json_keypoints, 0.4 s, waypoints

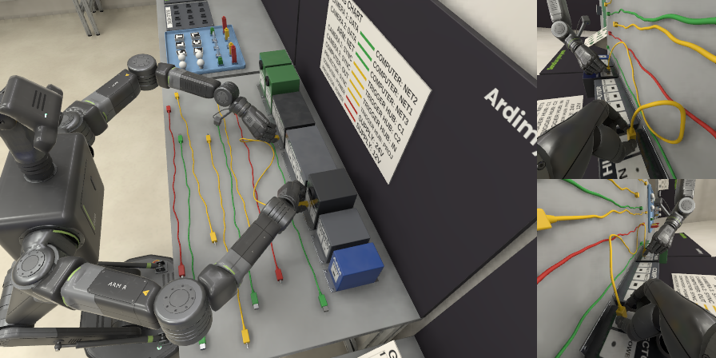R 672 -76 932, 69 7 -72, -10 100 0, 2, tips 20 36 124, 16 60 125, 6 46 62, -10 43 56, -22 42 51. L 659 226 930, 76 3 -65, -4 100 0, 3, tips 17 -33 124, 16 -59 125, 7 -45 62, -10 -43 56, -22 -42 51. Base. Camera 430 -623 1777, 15 61 -78, 97 -23 0
{"right": {"points": [589.0, -83.8, 1017.7, 673.3, -86.6, 931.6, 671.1, -65.0, 931.5], "thumb": [20.0, 35.9, 123.7], "index": [16.3, 59.6, 125.0], "middle": [6.5, 45.5, 62.4], "ring": [-10.3, 42.7, 55.7], "little": [-22.1, 41.9, 50.9]}, "left": {"points": [567.7, 222.6, 1008.5, 658.2, 237.8, 930.2, 659.1, 214.3, 930.3], "thumb": [16.7, -33.3, 124.4], "index": [15.7, -58.7, 125.2], "middle": [6.5, -44.8, 62.3], "ring": [-10.3, -43.1, 56.2], "little": [-22.0, -41.9, 51.1]}, "base": [0.0, 0.0, 0.000]}

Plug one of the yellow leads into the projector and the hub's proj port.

{"right": {"points": [596.2, -86.1, 1016.1, 681.3, -89.3, 931.0, 679.5, -68.4, 931.0], "thumb": [20.0, 67.6, 107.8], "index": [22.2, 26.8, 107.6], "ring": [-10.3, 42.5, 55.8], "little": [-21.4, 41.1, 51.6]}, "left": {"points": [570.0, 225.8, 1007.8, 660.7, 239.5, 929.7, 661.5, 218.8, 929.7], "thumb": [14.7, -50.3, 118.4], "index": [18.7, -42.4, 119.2], "middle": [6.5, -44.8, 62.7], "ring": [-10.4, -43.3, 56.0], "little": [-21.5, -41.5, 51.1]}, "base": [0.4, -0.7, 0.000]}
